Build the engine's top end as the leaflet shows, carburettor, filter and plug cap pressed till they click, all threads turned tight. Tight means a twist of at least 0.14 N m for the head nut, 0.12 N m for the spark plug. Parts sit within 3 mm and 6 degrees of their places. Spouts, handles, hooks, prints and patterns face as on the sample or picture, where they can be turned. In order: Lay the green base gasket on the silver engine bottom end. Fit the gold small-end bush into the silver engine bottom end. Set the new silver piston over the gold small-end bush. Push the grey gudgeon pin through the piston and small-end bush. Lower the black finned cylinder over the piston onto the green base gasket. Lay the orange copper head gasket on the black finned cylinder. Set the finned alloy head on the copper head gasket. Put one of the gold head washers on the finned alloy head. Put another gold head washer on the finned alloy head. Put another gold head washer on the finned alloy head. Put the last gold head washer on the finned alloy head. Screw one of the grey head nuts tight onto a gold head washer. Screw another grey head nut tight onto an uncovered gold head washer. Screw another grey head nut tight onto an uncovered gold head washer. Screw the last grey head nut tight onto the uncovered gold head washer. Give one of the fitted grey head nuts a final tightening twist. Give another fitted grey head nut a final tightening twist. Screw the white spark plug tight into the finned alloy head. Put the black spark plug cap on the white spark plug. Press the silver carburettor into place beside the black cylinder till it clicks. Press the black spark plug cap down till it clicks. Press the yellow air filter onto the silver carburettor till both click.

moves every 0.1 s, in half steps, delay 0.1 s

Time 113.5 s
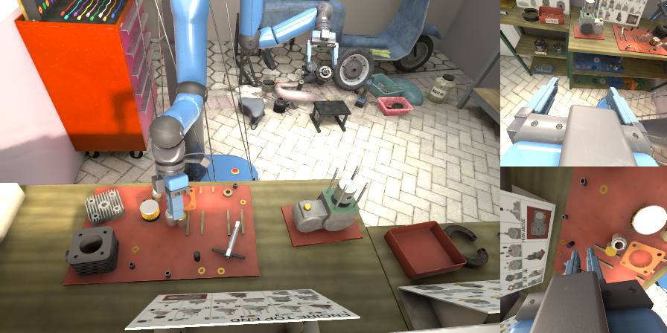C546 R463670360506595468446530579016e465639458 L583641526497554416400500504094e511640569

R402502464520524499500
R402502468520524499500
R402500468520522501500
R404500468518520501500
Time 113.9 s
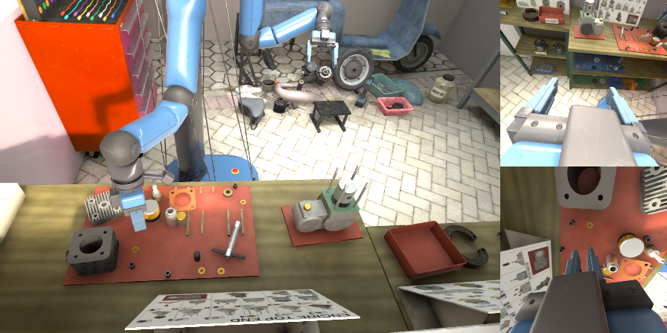C546 R441671352503599483462517591016e458634440 L583641526497554416400500504094e511640569

R409500473516520500500
R418500478514518502500
R428500481512514504500
R441500485510512503500
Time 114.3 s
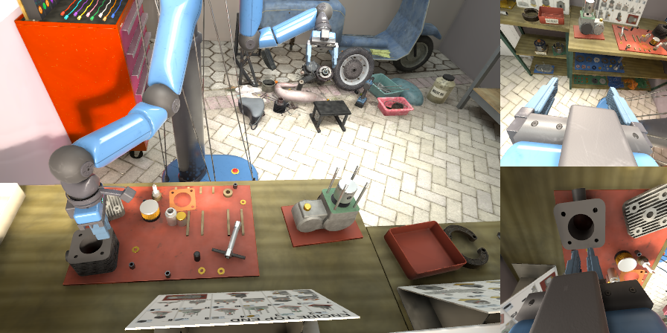C546 R421671346501600496476505597016e449625425 L583641526497554416400500504094e511640569

R457502492508508503500
R474508496504504501500
R492514499500502500500
hold
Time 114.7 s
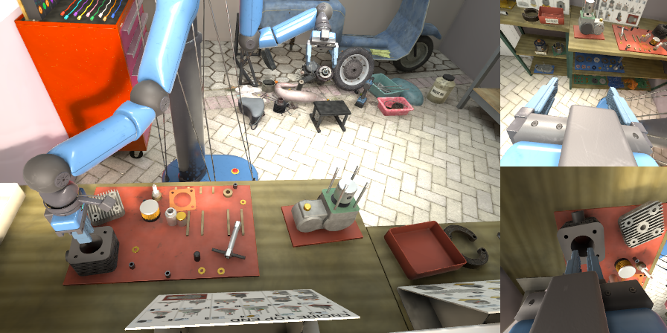C546 R413673345500600500481500598016e443619418 L583641526497554416400500504094e511640569

R500502500
hold
R500500500
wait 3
R502514500
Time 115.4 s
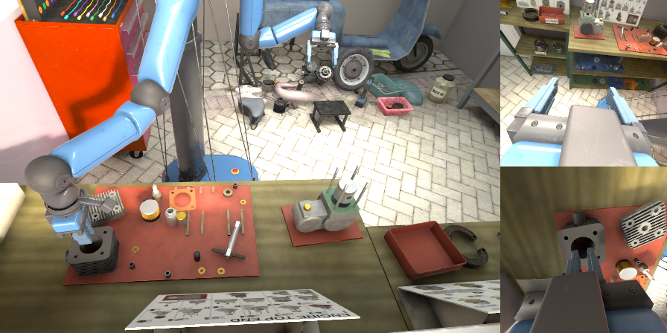C546 R413674345500600500481500598016e443619418 L583641526497554416400500504094e511640569

R502526498
R502528498
R502524498
R502520500
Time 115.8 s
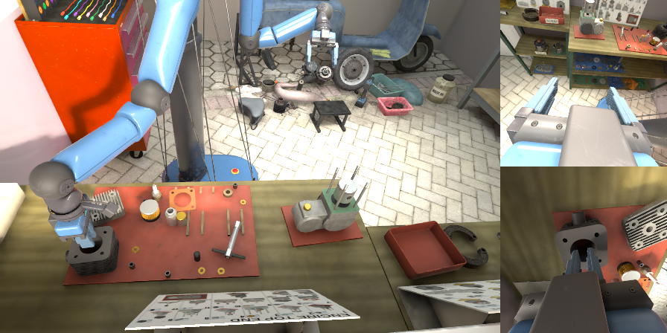C546 R413678344500600500481500598016e444619418 L583641526497554416400500504094e511640569

R500514502
R500506502
R500502500
hold
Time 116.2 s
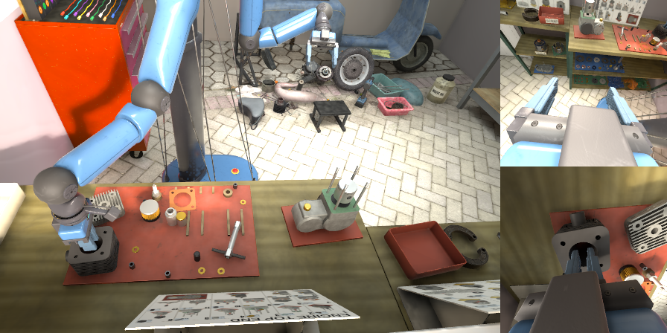C546 R413682345500600500481500598016e444619419 L583641526497554416400500504094e511640569

hold
R500502500500500500521
R500504500
hold
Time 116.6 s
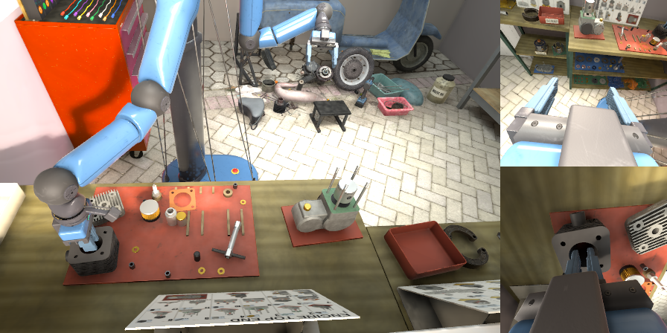C546 R414682344500600500481500598017e444619418 L583641526497554416400500504094e511640569

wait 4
R500498500
R500490500
R500482500
R500472500
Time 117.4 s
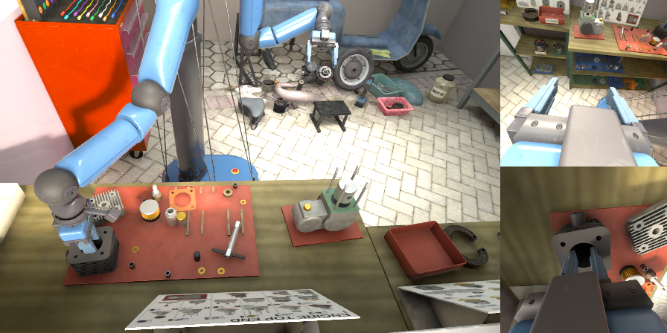C546 R414682344500600500481500598027e444619419 L583641526497554416400500504094e511640569

R500460500
R500454502
R500458502
R500466502
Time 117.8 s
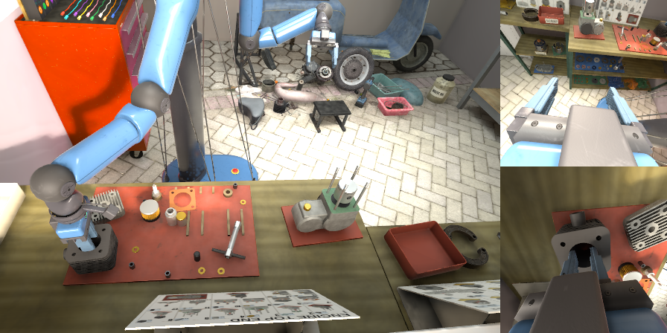C546 R414678344500600500481500598027e444620419 L582641525497555416400500504094e511640569

R500474500
R500482502
hold
hold
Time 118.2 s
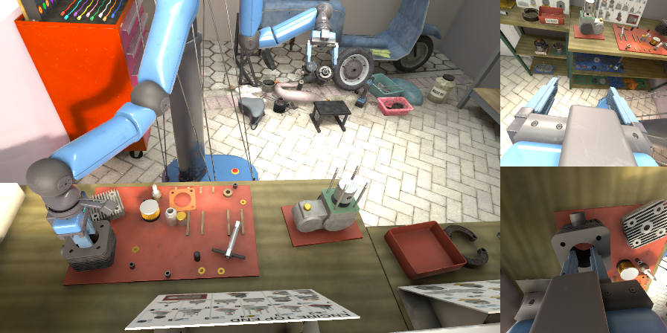C546 R413675344500600500481500598027e444619418 L582641525497555416400500504094e511640569

hold
hold
hold
hold
R500478502e500490498 L501492504e500492500
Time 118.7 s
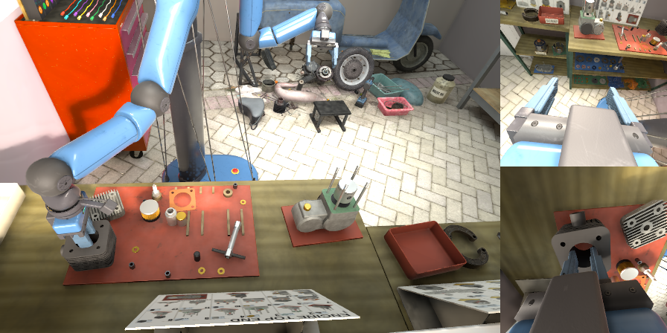C546 R413675344500600500481500598027e444619419 L582641525497555416400500504094e511640569

R502464502e500476498 L501478504e500478500
R502448502e500462498 L501464504e500464500
R501438504e500456498 L501454504e502458500
R499434504e498456498 L501448506e504458501
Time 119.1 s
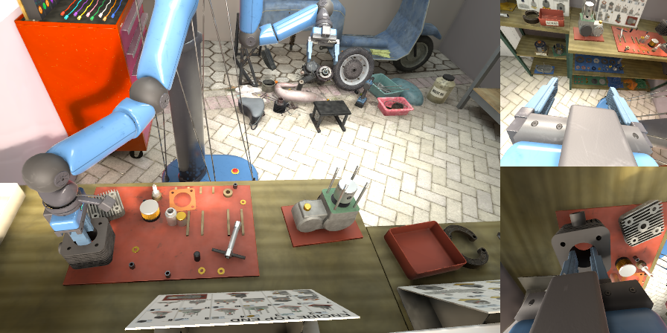C546 R413670344500600500481500598027e444615418 L582636525497555416400500504094e511635569

R499440504e498458498 L501452506e502460500
R502448502e500458498 L501460504e500460500
R502460502e500460500 L502474502e494460499
Re500474500 L501490504e494476499
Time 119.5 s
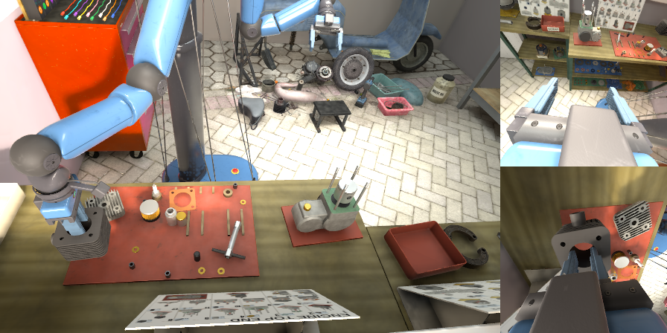C546 R413659344500600500481500598027e444605418 L582625525497555416400500504094e512626569

hold
hold
hold
L501498504
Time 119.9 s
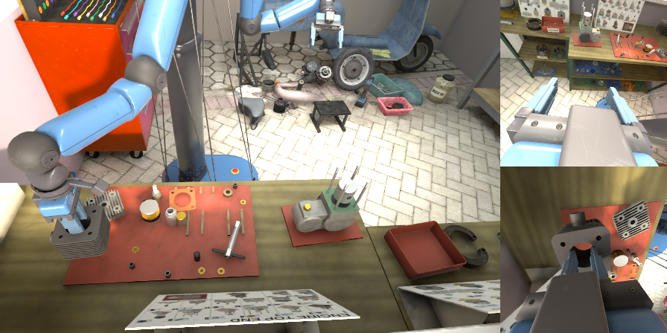C546 R413658344500600500481500598027e444602418 L582624525497555416400500504094e511623569

hold
B498499500
B492495500
L499500504 B485491500
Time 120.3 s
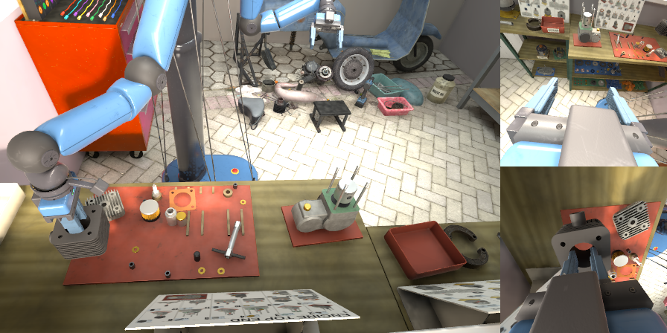C546 R413658344500600500481500598027e443602418 L582624525497555416400500504094e511623569

B483490500
B488493500
hold
hold
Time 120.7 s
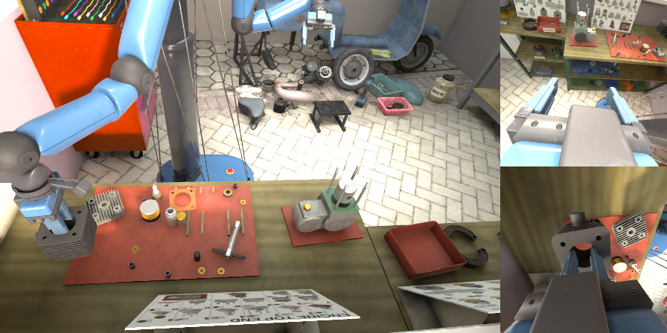C546 R404658343501600500481500598027e436602418 L573623524497555416400501504094e504623569

hold
hold
hold
hold
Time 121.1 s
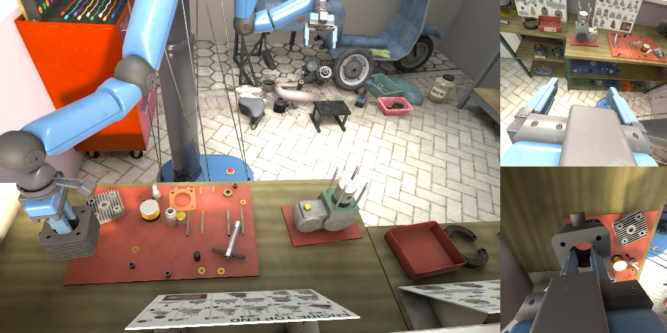C546 R408657343500600500481500598027e437602418 L577624525496554416400500504094e504623569

hold
hold
hold
R507494505
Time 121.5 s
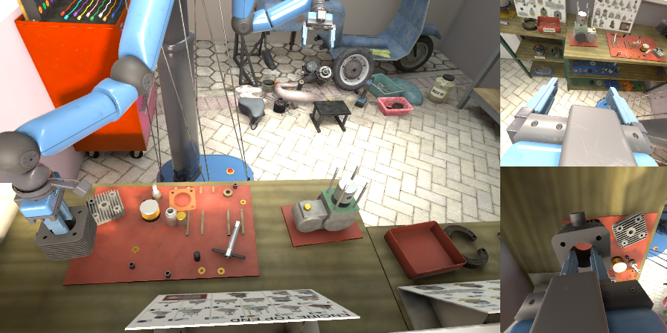C546 R405658343500600500481500598027e436602418 L574623524497555416400500504094e504623569

hold
R512488502500494500500
R519480495500488500500
R536478491500480500500
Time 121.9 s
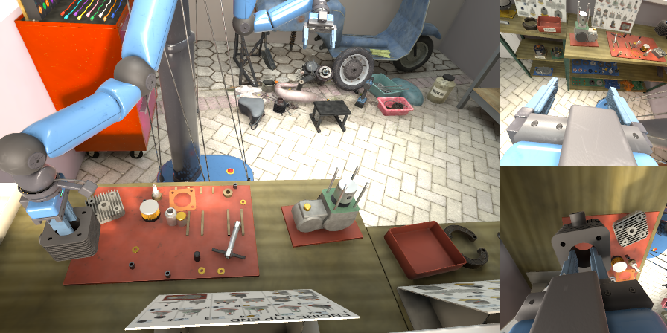C546 R408659343500600500478500597027e437603418 L576624525497554416400500504094e504623569

R548476489498474500500
R562474489498470500500
R570470490500466500500
R574470491500464500500
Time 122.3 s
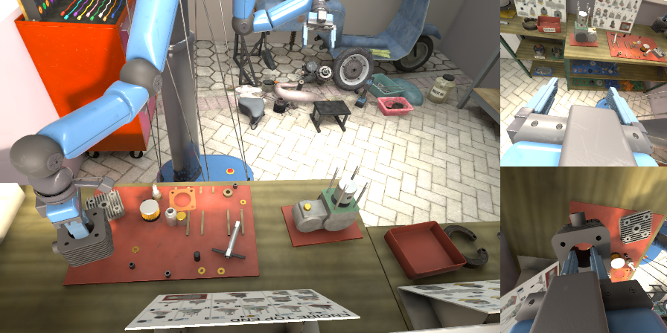C546 R419656340500600500458500591027e441603417 L575624525497555416400500504094e504623569

R570470488498462500500
R570472492500462500500
R570472492500464500500
R570472494498464500500
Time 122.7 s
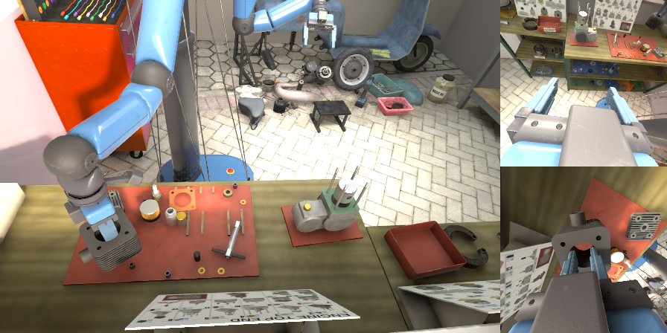C546 R436652337500600501433500574027e448603416 L575624525497555416400500504094e504623569

R572472494498464500500
R571472496500464500500
R571470498500464500500
R571470498498464500500
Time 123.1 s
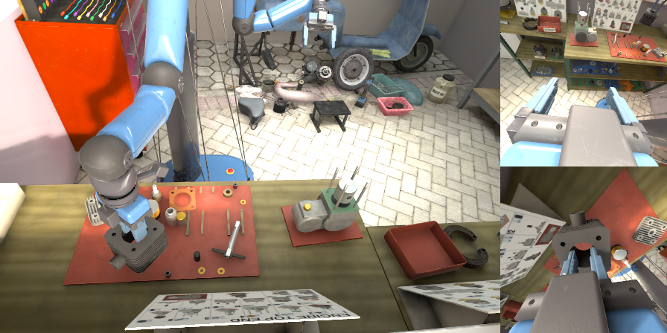C546 R451649335500600501415500553027e454603415 L575624525497555416400500504094e504623569

R571470498498464500500
R570470502500464500500
R572470504500464500500
R572472504498462500500
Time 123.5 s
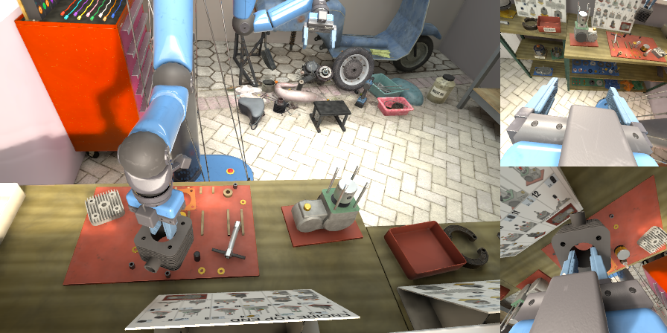C546 R468645335500600501404500526027e461602413 L575624525497555416400500504094e504623569

R572472504498462500500
R572472506498464500500
R572470508500464500500
R571470510500464500500
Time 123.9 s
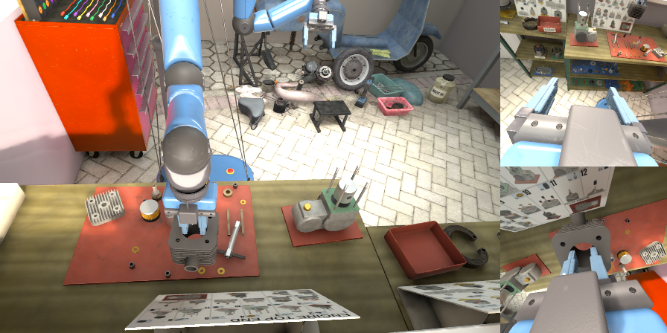C546 R484642335500600500400500497027e468601413 L575624525497555416400500504094e504623569

R573470511498464500500
R573472513498464500500
R573470515500464500500
R572470517500464500500
